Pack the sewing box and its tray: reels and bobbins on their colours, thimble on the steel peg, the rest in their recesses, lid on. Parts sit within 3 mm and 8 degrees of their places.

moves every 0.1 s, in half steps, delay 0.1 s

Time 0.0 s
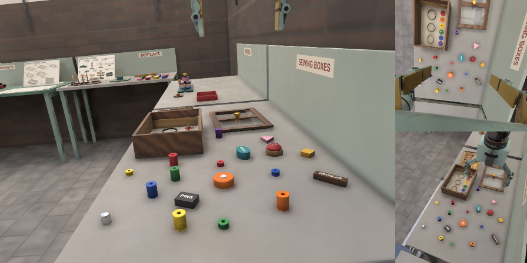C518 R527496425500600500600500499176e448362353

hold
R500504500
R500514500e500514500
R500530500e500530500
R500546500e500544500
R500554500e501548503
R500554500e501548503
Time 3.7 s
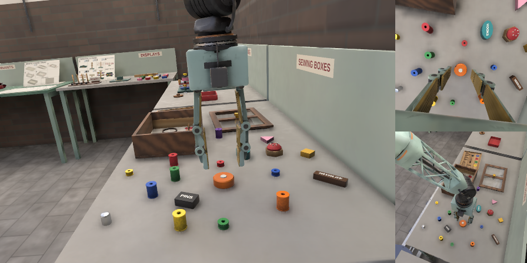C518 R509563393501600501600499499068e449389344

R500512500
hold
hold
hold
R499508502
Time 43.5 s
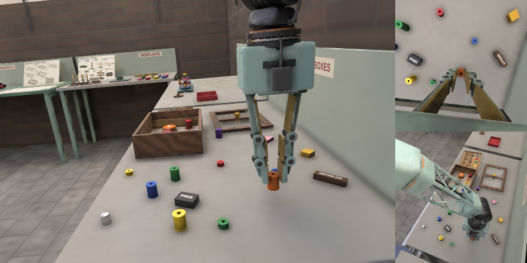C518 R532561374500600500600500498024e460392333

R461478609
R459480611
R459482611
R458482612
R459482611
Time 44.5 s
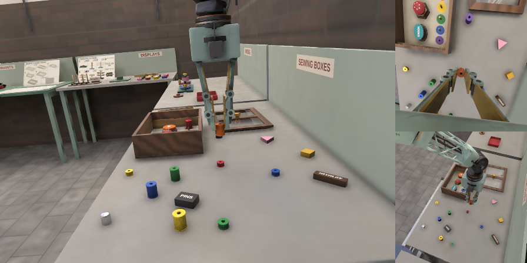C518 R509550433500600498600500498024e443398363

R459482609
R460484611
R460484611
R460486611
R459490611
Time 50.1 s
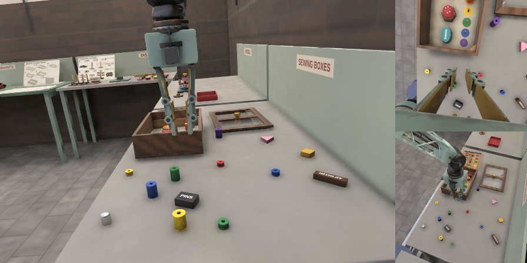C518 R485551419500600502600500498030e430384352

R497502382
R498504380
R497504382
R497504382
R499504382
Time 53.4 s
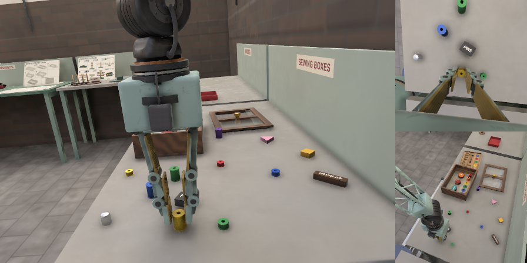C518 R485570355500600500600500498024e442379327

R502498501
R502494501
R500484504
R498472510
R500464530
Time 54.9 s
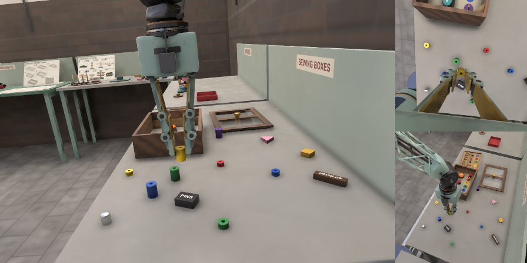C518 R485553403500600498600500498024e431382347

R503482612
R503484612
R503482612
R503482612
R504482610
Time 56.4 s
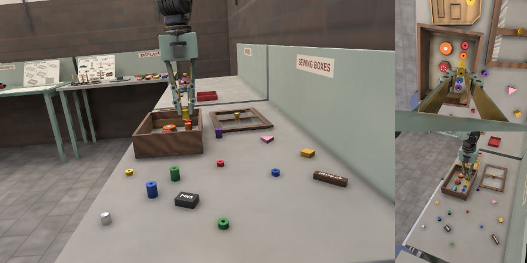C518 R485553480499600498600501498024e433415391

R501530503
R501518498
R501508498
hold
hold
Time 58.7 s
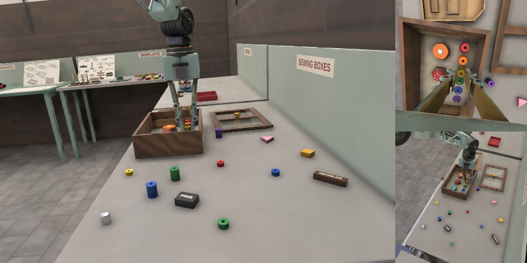C518 R485567482500600500600500498024e436421395

R500502500
hold
R500496500
R500490500
R500478500
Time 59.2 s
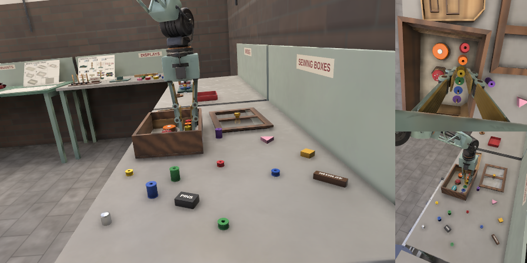C518 R485567482500600500600500498030e436421395

R500464496
R497446480
R496434458
R494438430
R493456410
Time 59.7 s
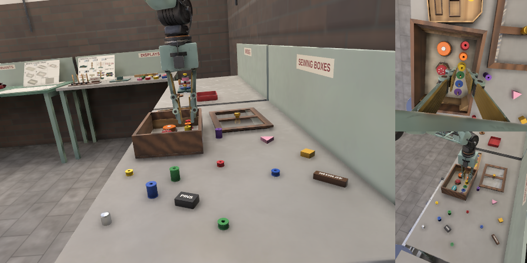C518 R485557478500600500600500499030e433414389

R491476394
R488486389
R488496389
R490500390
R490506390
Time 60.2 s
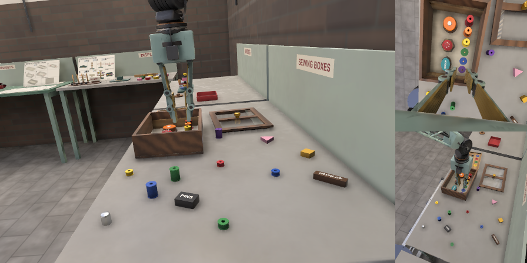C518 R483551449500600502600500498030e430394368

R491506388
R488508389
R488510389
R488518391
R490524396
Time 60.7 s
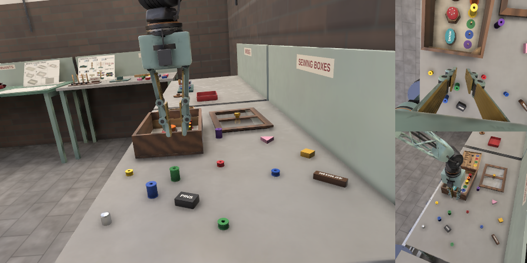C518 R481552424500600502600500498030e429385355

R492534412
R496540432
R498538461
R498532482
R498520495
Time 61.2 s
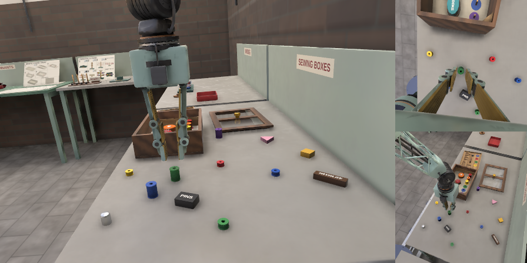C518 R480560404500600501600500498030e431383349

R500512500
hold
hold
hold
R502508501500500500513
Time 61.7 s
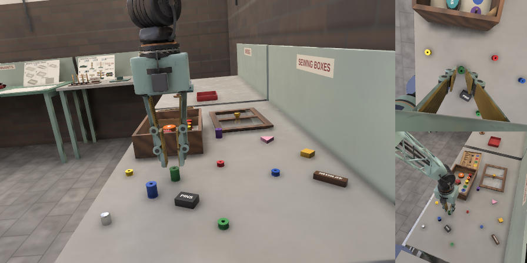C518 R479563403500600500600500498030e432384350

R501518503
R501526503
R500528500
R501522498
R500512500
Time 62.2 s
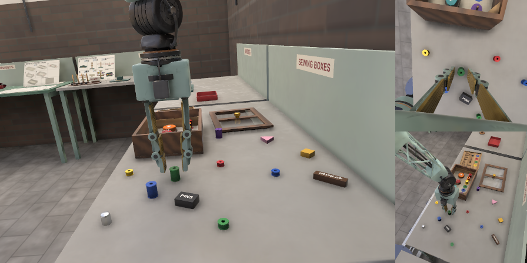C518 R480568403500600500600500498043e435387353

R500504500
hold
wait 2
R500500500500500500472
hold
hold
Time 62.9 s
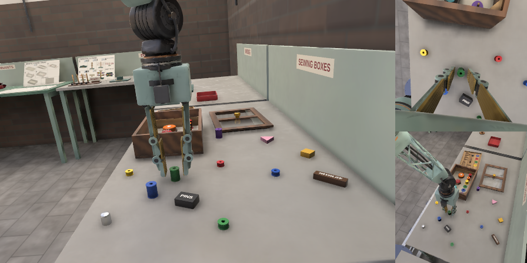C518 R480570403500600500600500498043e435387354

hold
hold
hold
R500498500
R500494500
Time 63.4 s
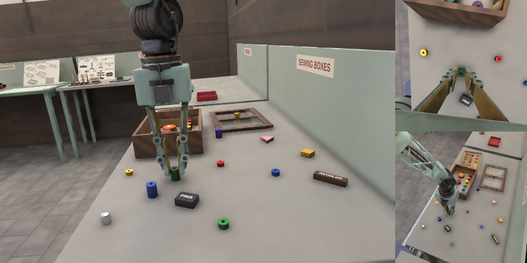C518 R480570403500600500600500498024e435387354

R499482502
R499466502
R501444513
R504424529
R506420553
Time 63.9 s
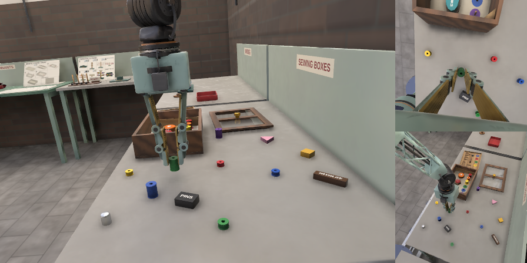C518 R480561405500600501600500498024e432384350

R508428580
R512450600
R511468613
R512484618
R513494620
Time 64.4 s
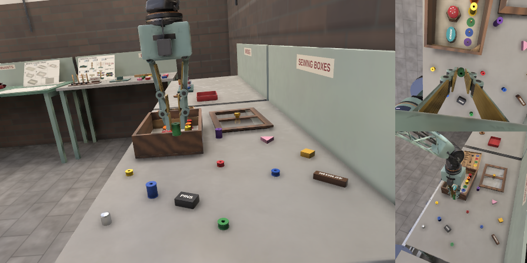C518 R482546427500600498600500498024e427385355

R515502621
R513508620
R513518618
R512530616
R511544602
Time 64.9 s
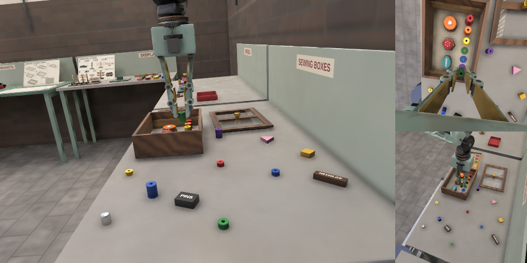C518 R484547457499600498600501498024e431398373

R508558580
R507560550
R502550524
R499530508
R500518500
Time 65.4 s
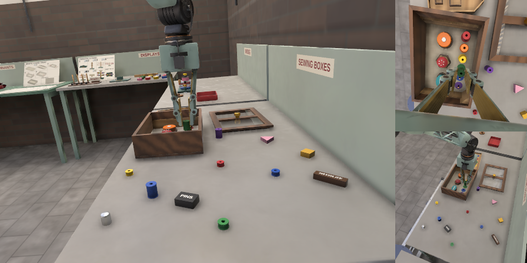C518 R485559472499600499600501498024e434412387

hold
R500504500
hold
hold
hold
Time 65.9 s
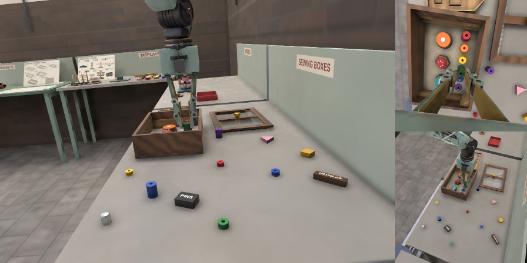C518 R485561472500600500600500498024e434412387

R500502500
R500506500
R500510500
R498510499
R498510499
R500510500
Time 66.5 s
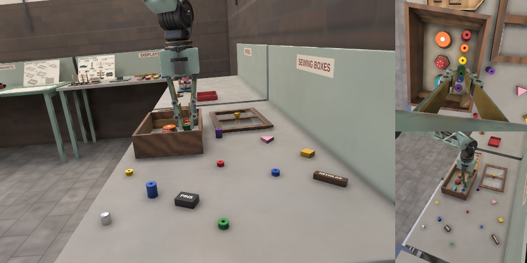C518 R485563472500600500600500498024e435413388

R502512501
R500510500
R500510500
R500510500
R500510500
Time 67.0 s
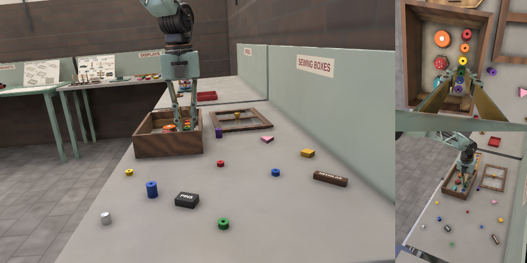C518 R485565472500600500600500498024e435414389

R500508500
R500506500
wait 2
R500502500500500500510
R500502500500500500506
hold
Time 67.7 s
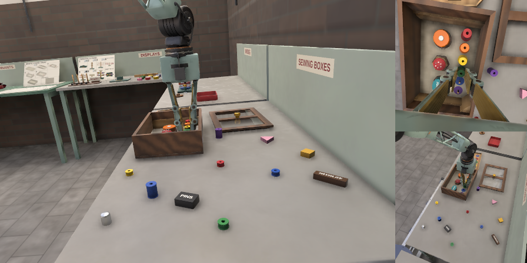C518 R485567472500600500600500498024e436415389

hold
hold
R500500500
R500498500
R500494500
R500482500
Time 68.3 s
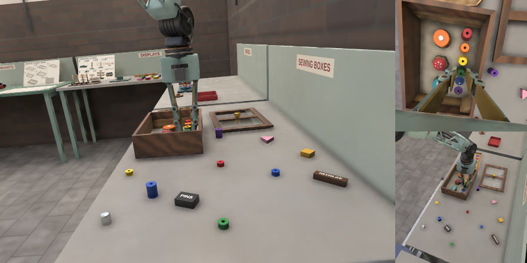C518 R485567472500600500600500498030e436415389

R498466499
R496448483
R491434460
R485436430
R479450407
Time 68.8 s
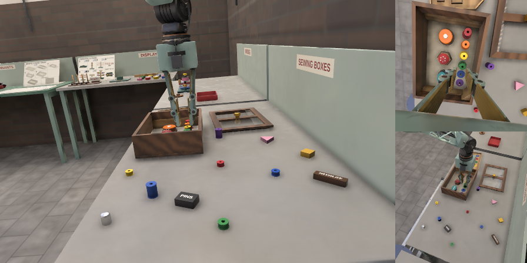C518 R484556467500600500600500499030e433408384

R475472390
R475486384
R473496383
R474502381
R474504381
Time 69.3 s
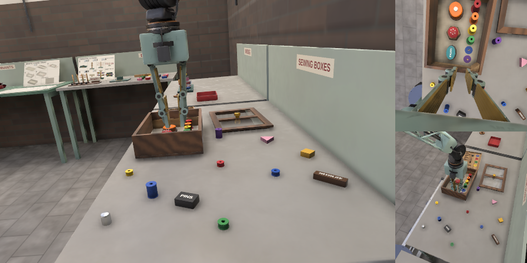C518 R478550439501600502600499498030e427391365

R474504381
R473506383
R476508382
R475512384
R475518384
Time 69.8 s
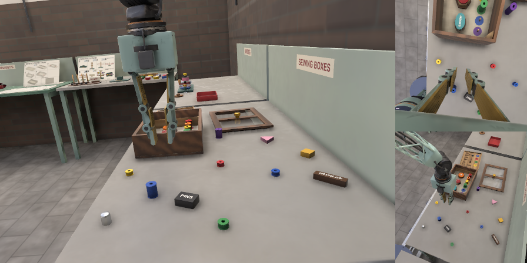C518 R472552409500600502600500498030e424379348

R476528393
R479538407
R485540432
R491538462
R497530486
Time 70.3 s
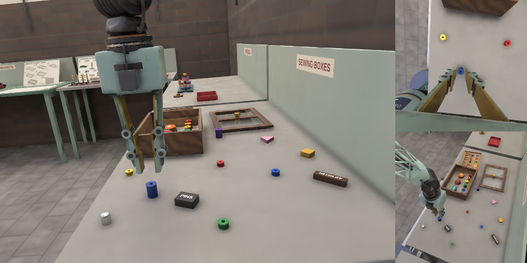C518 R468560386500600502600500498030e424375339

R501520496
R501510498
R500504500
hold
hold
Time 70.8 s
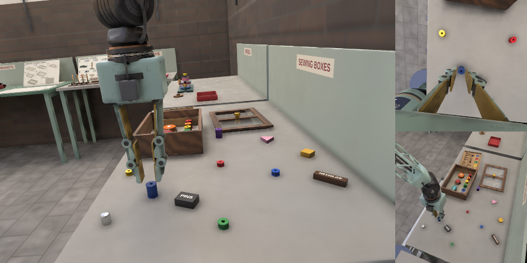C518 R467563385500600500600500498030e427377341

hold
R500508500500500500513
R500516500
R500526500
R500528500
R500524500
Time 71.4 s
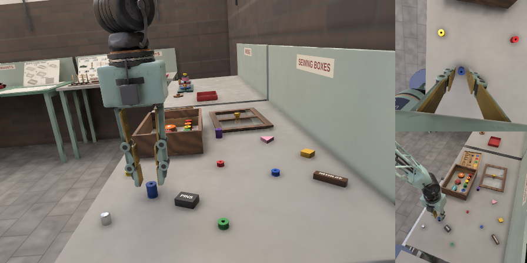C518 R467566385500600500600500499043e428379343

R500514500
hold
hold
hold
R500500500500500500472
hold
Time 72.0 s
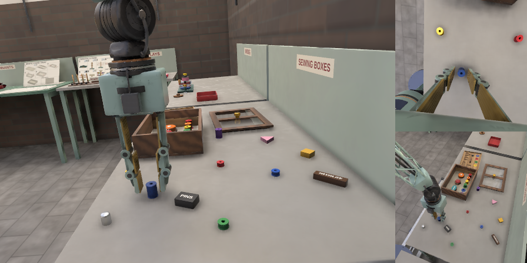C518 R467570385500600500600500498043e430381345

hold
hold
hold
hold
R500498500
R500494500
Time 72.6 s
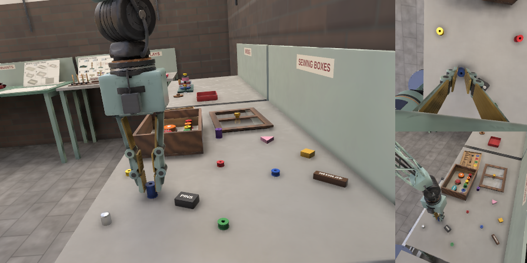C518 R467570385500600500600500499024e430381345

R500484504
R501474509
R507464526
R515456552
R519454580
